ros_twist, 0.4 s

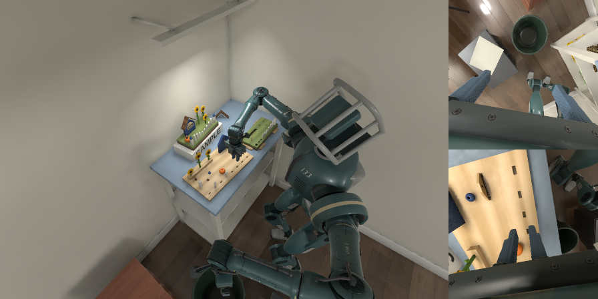R 361 -263 107, 0 0 -100, -71 71 0, 20. L 459 341 239, 0 0 -100, 0 -100 0, 110. Base. Camera 427 508 1060, 0 -66 -75, -100 7 -6

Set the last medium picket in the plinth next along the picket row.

right_twist: {linear: {x: 0.115, y: 0.121, z: -0.005}, angular: {x: 0.01, y: -0.02, z: -0.04}}
right_gripper: {position: 0.020}
left_twist: {linear: {x: 0.000, y: 0.000, z: 0.000}, angular: {x: 0.00, y: 0.00, z: 0.00}}
left_gripper: {position: 0.110}
cmd_vel: {linear: {x: 0.000, y: 0.000}, angular: {z: 0.000}}
